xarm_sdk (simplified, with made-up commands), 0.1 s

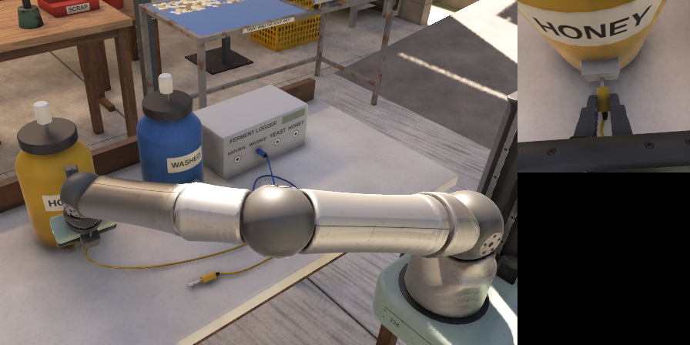R 525 -527 58, -5 -49 -87, -100 10 0, 14. Base. Camera 742 278 786, -53 -62 -58, -78 62 3
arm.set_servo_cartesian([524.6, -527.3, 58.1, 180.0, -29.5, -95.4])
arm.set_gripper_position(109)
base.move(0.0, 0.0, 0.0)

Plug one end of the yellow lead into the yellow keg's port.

arm.set_servo_cartesian([521.7, -547.6, 59.0, 180.0, -30.0, -95.5])
arm.set_gripper_position(0)
